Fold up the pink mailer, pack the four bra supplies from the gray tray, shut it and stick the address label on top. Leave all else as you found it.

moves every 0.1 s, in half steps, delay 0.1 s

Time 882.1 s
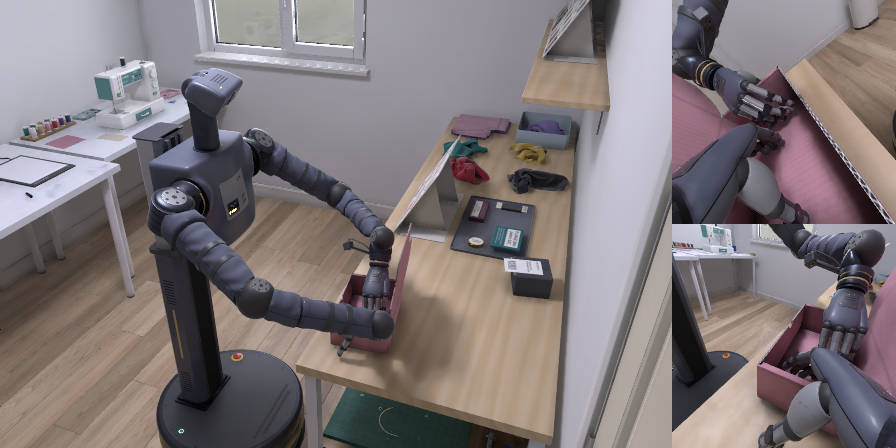C529 R509760555452587513514493599090t515494625i521599625m504599625r487599622l472597606e460696514 L528764589502600498521501598091t514507624i520402625m503400624r487402622l472402606e503715684

R493504495 L503462506t502463501i500520501m501514501
R494490497 L502420502502502502500t502461498i500520500m501513500
R494476497499502508500e501482492 L495400507500500500500t502471493i500517498m500511499r500502500l500499500
R496462498492506483500e475462453 L484408520500492500500t499518499i500494499m500502500r500505500l500503500
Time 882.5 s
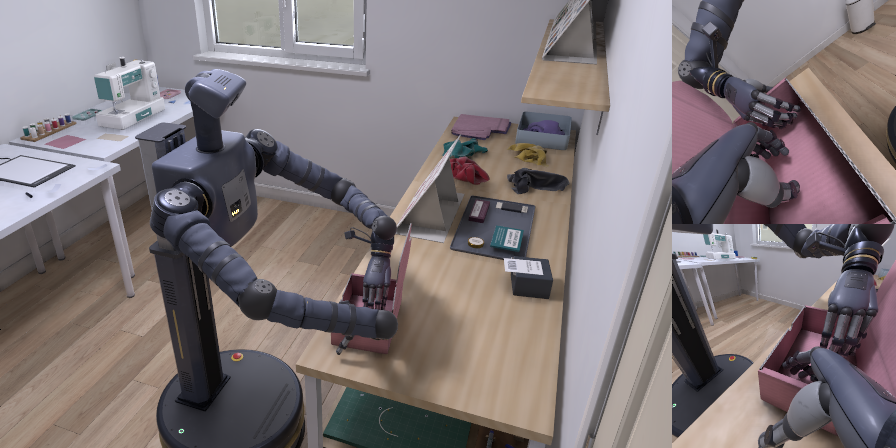C529 R508758555447584513514494599090t515494625i521600625m504599625r487599622l472597606e460696513 L528752590500600500522500598035t516469625i521424626m504414625r488409622l472409609e505712685

R498468500492506479500 L482444522500490500500t499530501i500485500m500496501r500501500l500499500
R496486500497502490500 L491480511m500494501l500499500
R500500500
hold
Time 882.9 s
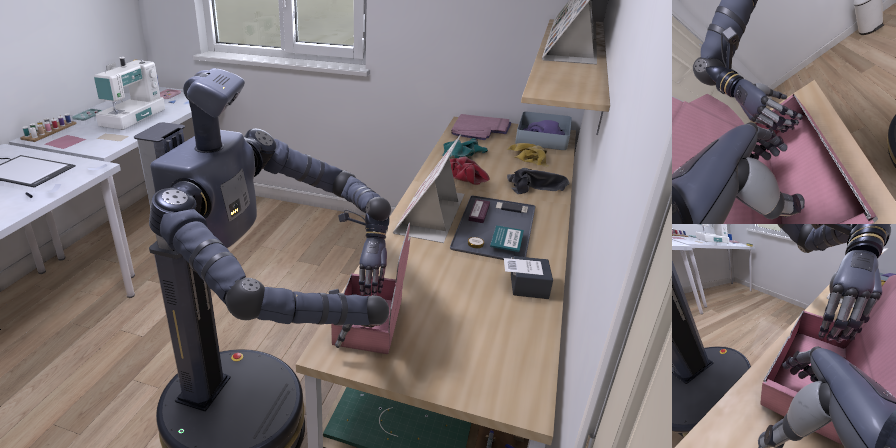C529 R508753555457590510516497599090t515494625i521600625m504599625r487599622l472597606e456690506 L526742593501600500517500599067t515493625i521412626m504412626r487411622l472409608e507707690

hold
hold
R496472500493504475500 L474480537496482498500
R494448499486510449500 L450462574494464497500
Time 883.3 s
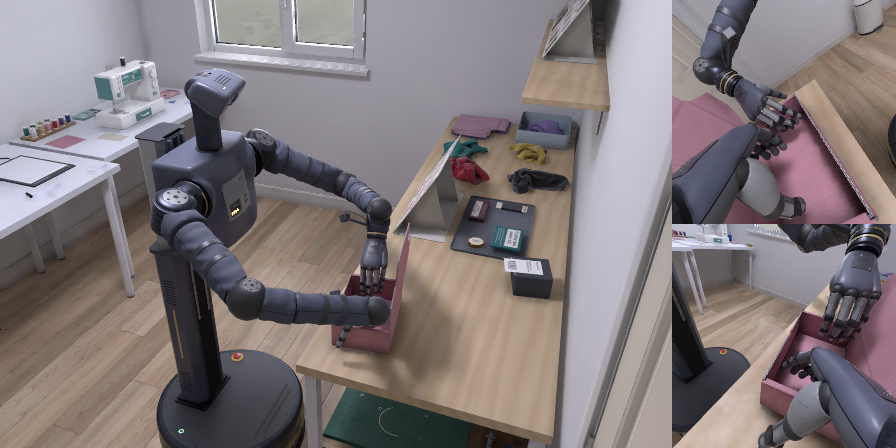C529 R508752555459591510516497599090t515494625i521600625m504599625r487599622l472597606e456690506 L525741594500600499515501599068t515495625i521411626m504411626r487411622l473409609e507707690

R485436496484518444500 L454458592491452495500
R481442492486524449500 L483462595490444497500
R480452480492536463500e412462448 L507466596490440497500
R475466471500548480500e410464456 L519470594490438497500
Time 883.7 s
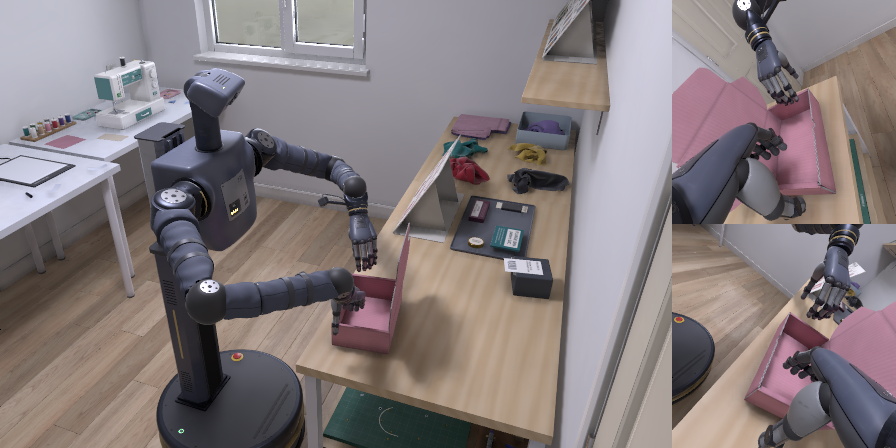C529 R507740552498600501531500595090t515494625i521600625m504599625r487599622l472597606e438681491 L519732614505600493477508597068t515495625i521411626m504411626r487411622l473409609e497704714

R470472465505554489500 L521468592490438497500
R470472463507556493500l500503499 L523466592490440497500
R471472461507556493500 L530466589490440497500
R473474461505556493500 L540468586490438497500
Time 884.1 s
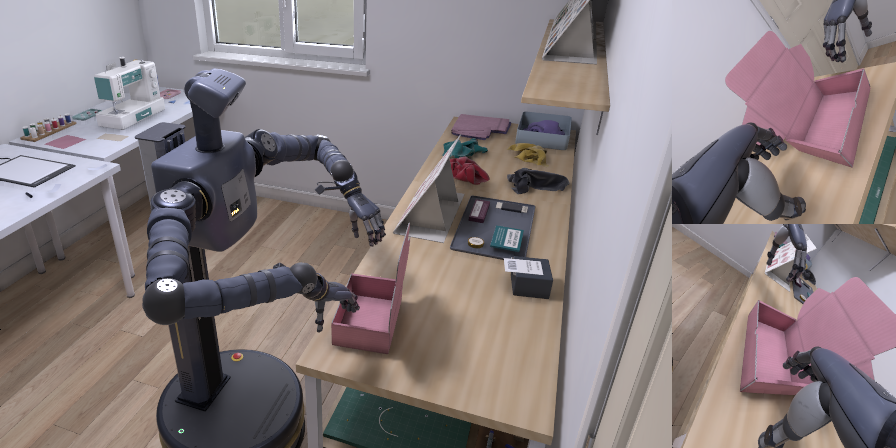C529 R501733545508600503567493574090t515494625i521600625m504599625r487599622l472598606e419674483 L524724635513599489436517575068t515495625i521411626m504411626r487411622l473409609e483692734

R475476461505556493500 L533478563494454497500
R476474463507558493500 L515490528498480498500
R474474463507558493500
R473474461505556493500 L500502498
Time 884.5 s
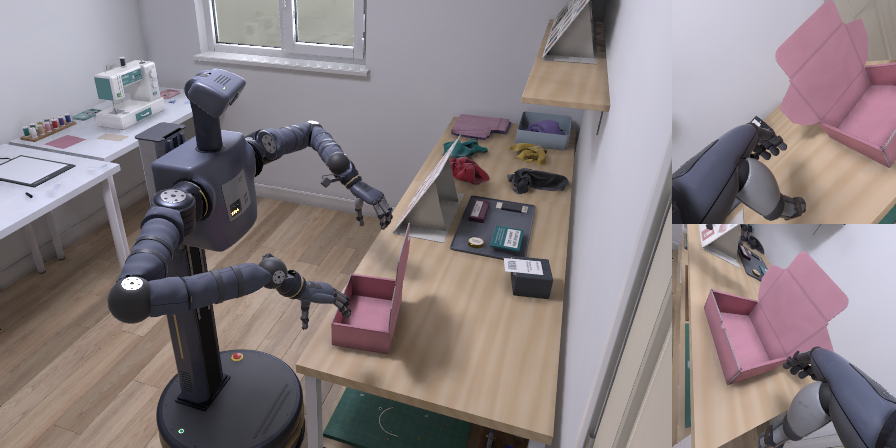C529 R495727536515599503591485539090t515494625i521600625m504599625r487599622l472600605e402672481 L530720646518598488419521555068t515495625i521411626m504411626r487411622l473409609e476681741

R475474461505556493500
R476474463505558493500
R481480474504544496500
R493492489
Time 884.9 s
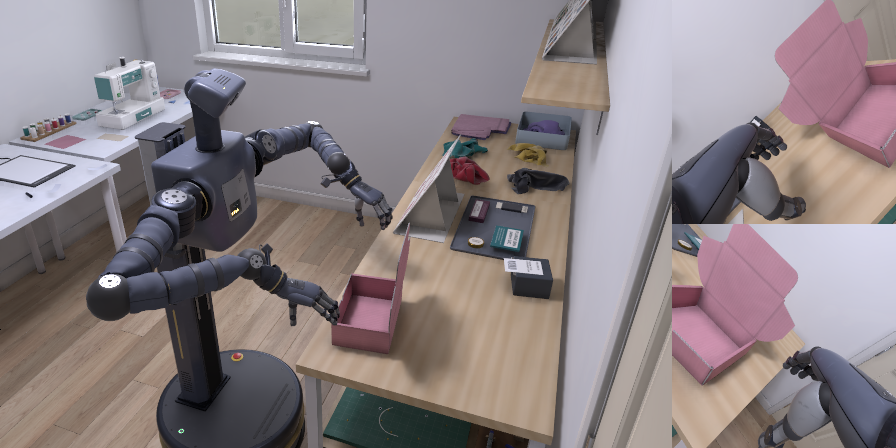C529 R489720527521598498598479495090t515494625i521600625m504599625r487599622l472600605e390671481 L530720645518598488419521555068t515495625i521411626m504411626r487411622l473409609e476681741

R500500498
R500502500500500500500
hold
hold
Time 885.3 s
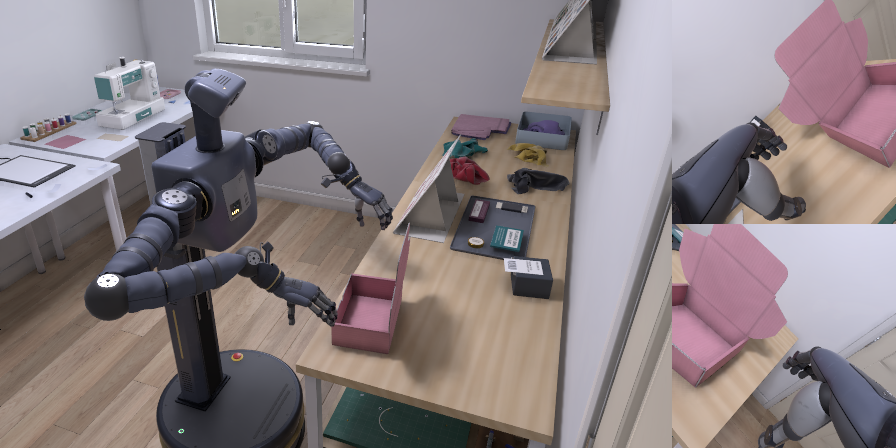C529 R489720527521598498598479493090t515494625i521600625m504599625r487599622l472600605e390671481 L530720645517598488419521555068t515495625i521411626m504411626r487411622l473409609e476681741

hold
hold
R498498500 L498500502
R494498501 L498500504
hold
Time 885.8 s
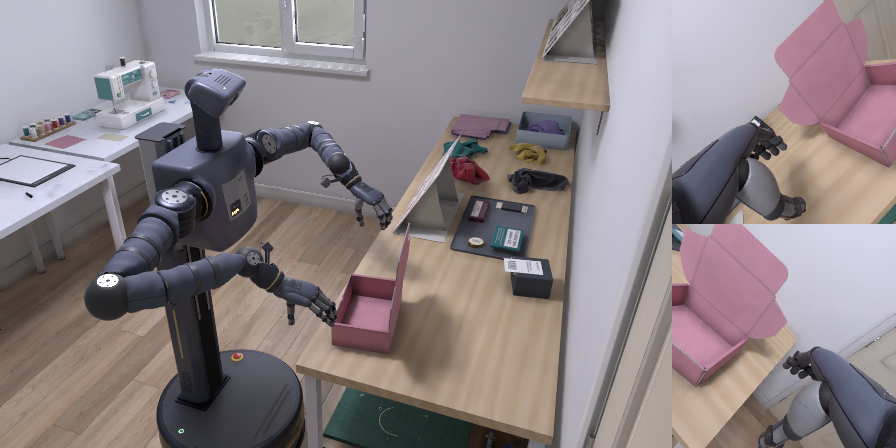C529 R489720527521598498598479493090t515494625i521600625m504599625r487599622l472600605e390671481 L530720646517598489419521555068t515495625i521411626m504411626r487411622l473409609e475681742

hold
L500500500
hold
R500496500 L500496500
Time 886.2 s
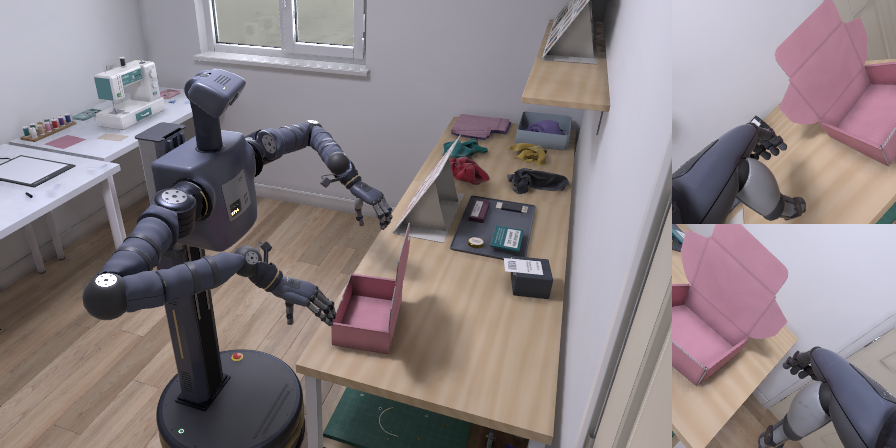C529 R489720527521598498598479493090t515494625i521600625m504599625r487599622l472600605e390671481 L530720646517598488419521555068t515495625i521411626m504411626r487411622l473409609e475681742

R500484500e502480500 L500484500e500482500
R500468500e502462500 L500468500e500464500
R500456500e500454500 L500456500e500456500
R500448500e500454500 L498448500e500454500
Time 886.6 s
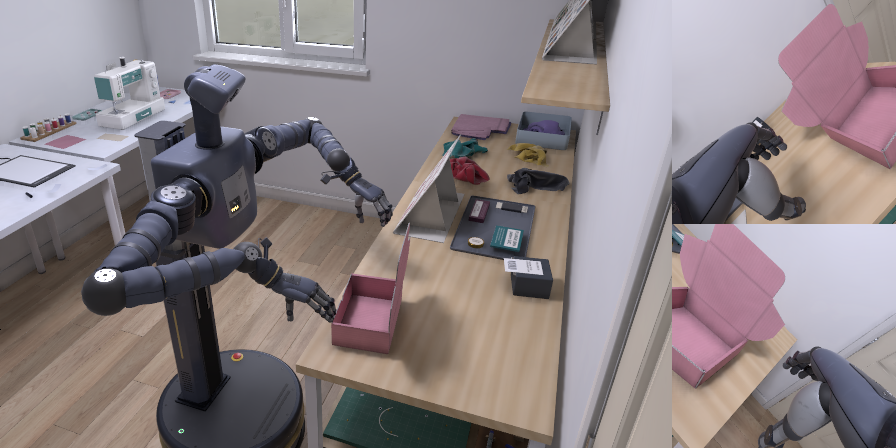C529 R489715527521598498598479493090t515494625i521600625m504599625r487599622l472600605e390664481 L530715646518598488419521555068t515495625i521411626m504411626r487411622l473409609e475674742

R500444500e500454500 L498446500e502452500
R500456500e500462500 L500458500e502460500
R500468500e500468500 L500466500e500468500
R500470500e500466500 L500468500e500468500
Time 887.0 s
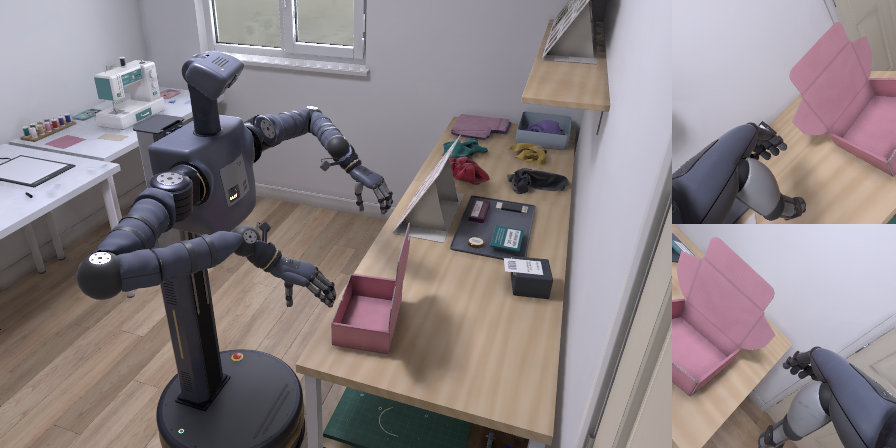C529 R489705527521598498598479493090t515494625i521600625m504599625r487599622l472600605e390657481 L530706646518598489419521555068t515495625i521411626m504411626r487411622l473409609e476667742

R500470500e500468500 L500470500e500468500
R500472500e500470500 L500472500e500470500
R498480500e500472500 L500480500e498472500
R500492500e500484500 Le498484500
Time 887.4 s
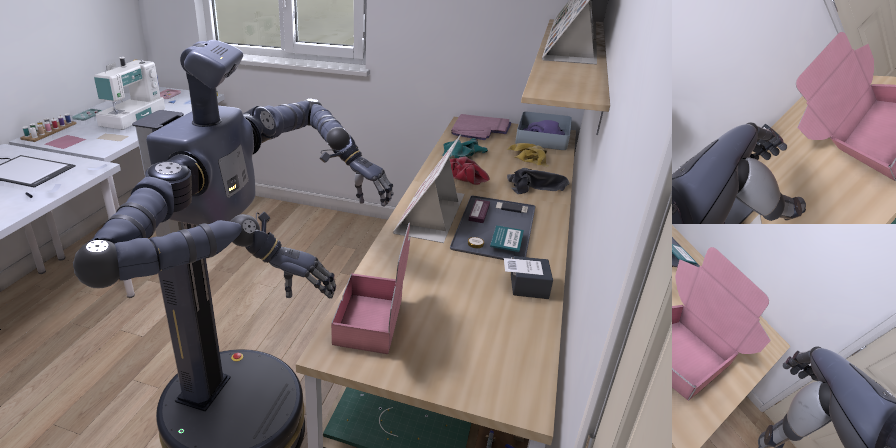C529 R489699527521598498598479493090t515494625i521600625m504599625r487599622l472600605e390650481 L530699646518598488419521555068t515495625i521411626m504411626r487411622l473409609e476660742

hold
L500500500
hold
hold
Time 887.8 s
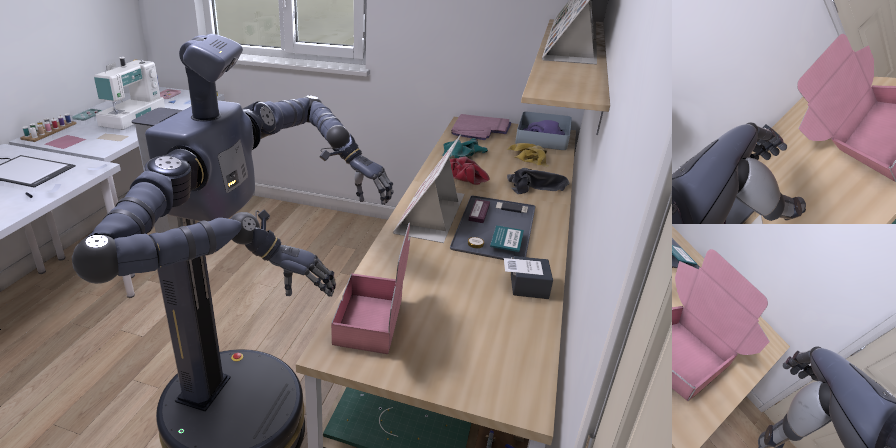C529 R489698527521598498598479493090t515494625i521600625m504599625r487599622l472600605e390648481 L530698646517598488419521555068t515495625i521411626m504411626r487411622l473409609e475658742

B500500499
B500500495
B499500489
B498500481
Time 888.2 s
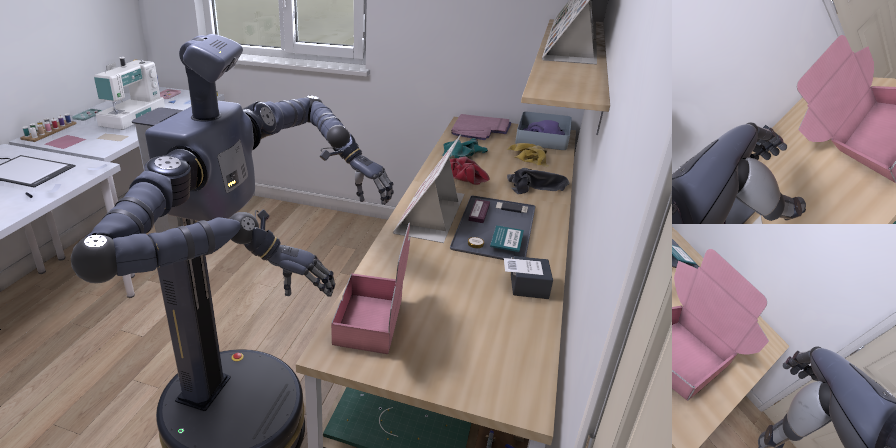C529 R488698526521598498597479492090t515494625i521600625m504599625r487599622l472600605e389648481 L530698645517598488420521556068t515495625i521411626m504411626r487411622l473409609e476658741

B498500475
R498498498 B498500470
R498500498 L500500498 B498500464
B497500458
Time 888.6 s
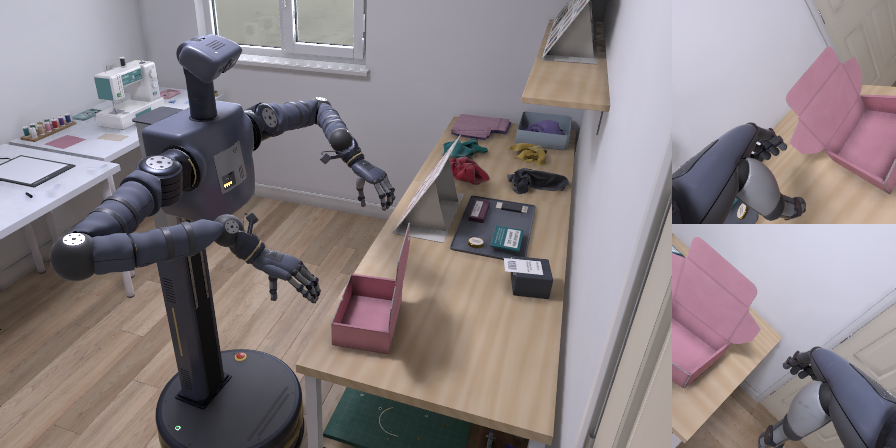C529 R477697519521598496596479483090t515494625i521600625m504599625r487599622l472600605e374648484 L530698632516598487425521563068t515495625i521411626m504411626r487411622l473409609e487658734

B497500453
B496500448
B496500443
R497498499 B496500439
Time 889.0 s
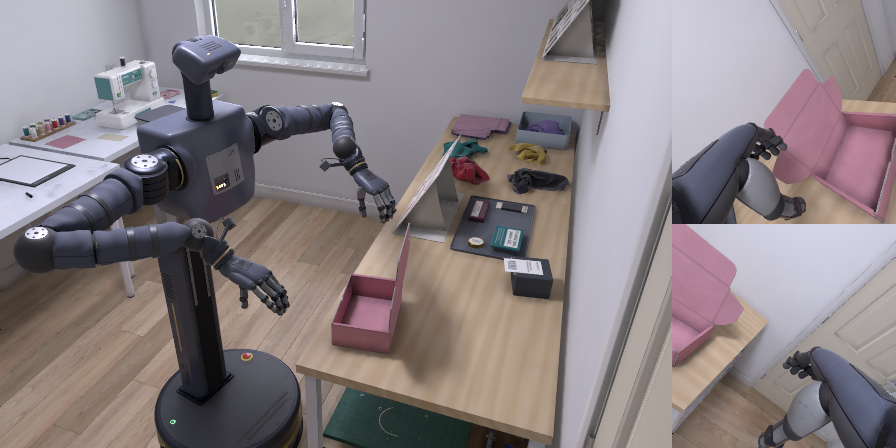C529 R461698510520598493593479470090t515494625i521600625m504599625r487599622l472600605e357648489 L529698615514598485435521573068t515495625i521411626m504411626r487411622l473409609e498658724

L499500498 B495500435
R500500500 B495500431
B495500427
L500498500 B495500424
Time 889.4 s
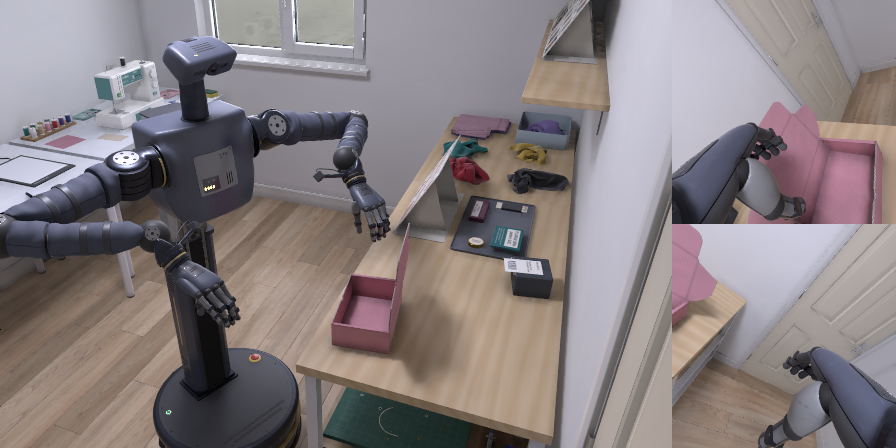C529 R435698502518598489585479452090t515494625i521600625m504599625r487599622l472600605e329648502 L523698590511598482451521585068t515495625i521411626m504411626r487411622l473409609e514658703

B494501422
B494501420
B494501419
B494501418
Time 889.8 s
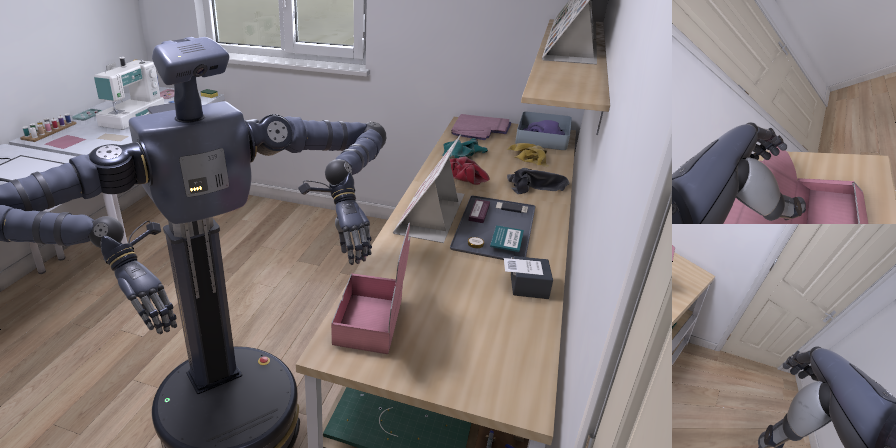C529 R398698499515598485568479430090t515494625i521600625m504599625r487599622l472600605e293648531 L507698560505598480476521595068t515495625i521411626m504411626r487411622l473409609e531658667

B494501417
B495501417
B495501417
B494501418
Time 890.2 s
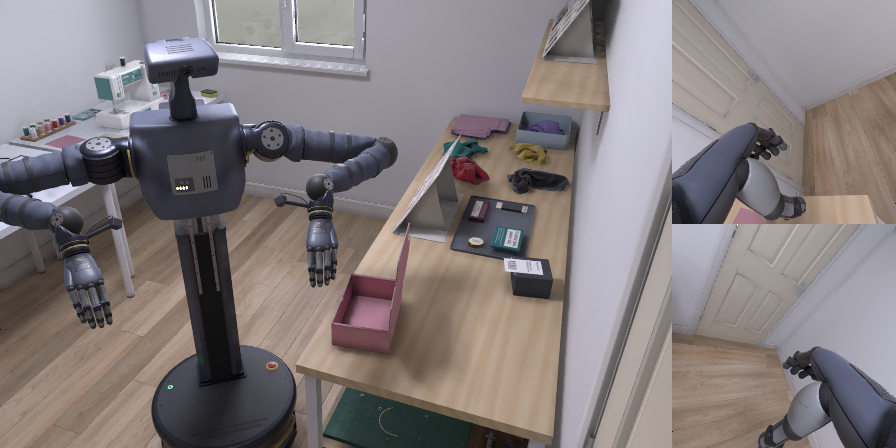C529 R368698504511598482551479417090t515494625i521600625m504599625r487599622l472600605e276648554 L489698539501598479498521598068t515495625i521411626m504411626r487411622l473409609e535658643

B494501419
R499498502 B494501421
B495501423
B495501426
